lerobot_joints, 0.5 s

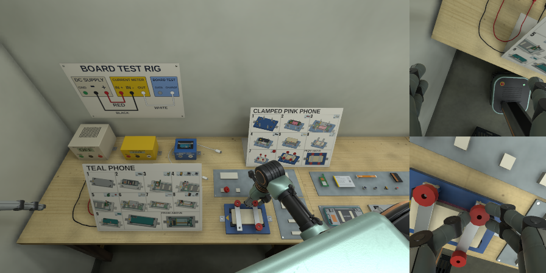R joints -13 19 104 19 -90 90, 347 -327 60, 0 0 -100, 9 -100 0, 17, tips 0 -18 145, 12 17 146, -12 17 147. L joints 11 49 113 52 -105 108, 466 408 309, 17 0 -98, 0 -100 0, 126, tips 0 75 145, 12 -74 147, -12 -74 147. Torso joints 879. Base. Head -20 49. Camera 126 -26 833, 61 -22 -76, -34 -94 0
{"right_j1.pos": -13.1, "right_j2.pos": 19.1, "right_j3.pos": 104.0, "right_j4.pos": 18.6, "right_j5.pos": -90.3, "right_j6.pos": 89.6, "right_grip.pos": 14, "right_thumb_x.pos": 0.0, "right_thumb_y.pos": -17.5, "right_thumb_z.pos": 145.3, "right_index_x.pos": 11.5, "right_index_y.pos": 17.2, "right_index_z.pos": 146.4, "right_middle_x.pos": -11.5, "right_middle_y.pos": 16.7, "right_middle_z.pos": 146.5, "left_j1.pos": 10.6, "left_j2.pos": 49.3, "left_j3.pos": 113.1, "left_j4.pos": 51.8, "left_j5.pos": -105.2, "left_j6.pos": 107.9, "left_grip.pos": 100, "left_thumb_x.pos": 0.0, "left_thumb_y.pos": 75.1, "left_thumb_z.pos": 145.4, "left_index_x.pos": 11.5, "left_index_y.pos": -74.1, "left_index_z.pos": 146.5, "left_middle_x.pos": -11.5, "left_middle_y.pos": -74.1, "left_middle_z.pos": 146.5, "t1.pos": 879.4, "forward.pos": 0.0, "left.pos": 0.0, "turn_left.pos": 0.0, "pan.pos": -19.9, "tilt.pos": 49.1}

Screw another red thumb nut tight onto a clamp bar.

{"right_j1.pos": -13.0, "right_j2.pos": 19.0, "right_j3.pos": 104.0, "right_j4.pos": 18.4, "right_j5.pos": -90.0, "right_j6.pos": 155.2, "right_grip.pos": 2, "right_thumb_x.pos": 0.0, "right_thumb_y.pos": -6.4, "right_thumb_z.pos": 140.1, "right_index_x.pos": 11.5, "right_index_y.pos": 8.2, "right_index_z.pos": 142.8, "right_middle_x.pos": -11.5, "right_middle_y.pos": 7.1, "right_middle_z.pos": 143.3, "left_j1.pos": 10.5, "left_j2.pos": 49.4, "left_j3.pos": 113.1, "left_j4.pos": 51.9, "left_j5.pos": -105.1, "left_j6.pos": 108.0, "left_grip.pos": 100, "left_thumb_x.pos": 0.0, "left_thumb_y.pos": 75.2, "left_thumb_z.pos": 145.4, "left_index_x.pos": 11.5, "left_index_y.pos": -74.1, "left_index_z.pos": 146.5, "left_middle_x.pos": -11.5, "left_middle_y.pos": -74.1, "left_middle_z.pos": 146.5, "t1.pos": 879.4, "forward.pos": 0.0, "left.pos": -0.1, "turn_left.pos": 0.0, "pan.pos": -19.8, "tilt.pos": 49.1}
